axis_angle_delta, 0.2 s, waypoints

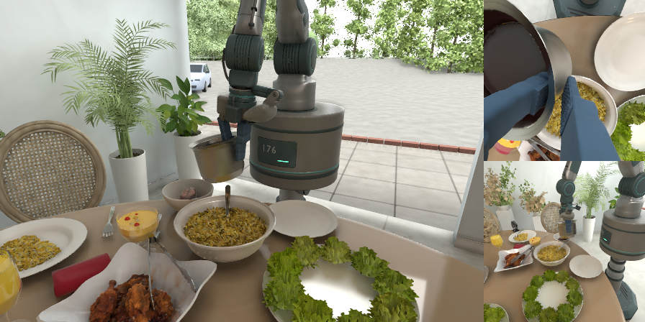R 426 22 195, -7 -12 -99, 1 99 -13, 12. Camera 1035 422 438, -79 -51 -34, -54 84 -1

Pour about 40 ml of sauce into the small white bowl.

position: 0.3 -1.0 0.3; rotation: 0.99 0.16 0.00 2.0; gripper: 0.8
